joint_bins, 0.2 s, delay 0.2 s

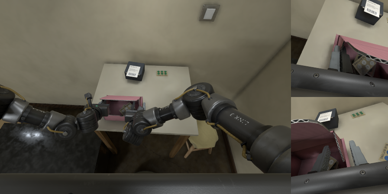R joints 58 -7 -121 81 -29 -97 153, 516 35 124, 93 -7 -36, -9 -100 -2, 45. L joints 64 37 -133 109 44 -66 82, 527 227 127, 80 -3 -60, -3 -100 2, 2. Torso joints 905. Base. Head 0 56. Camera 121 0 788, 56 0 -83, 0 -100 0

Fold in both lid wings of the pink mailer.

119 142 153 153 121 123 110 104 123 128 129 126 141 131 117 0 128 128 128 128 128 128
